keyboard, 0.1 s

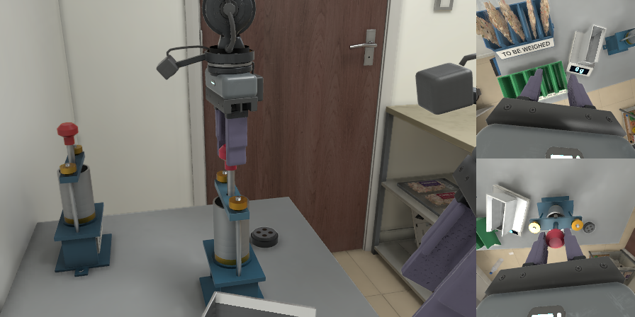R -12 233 652, 0 100 0, -33 0 94, 34. L 141 212 280, -44 89 10, 22 0 98, 50. Camera 496, 0 35 94, 100 1 0

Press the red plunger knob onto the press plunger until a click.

R> f2 x34
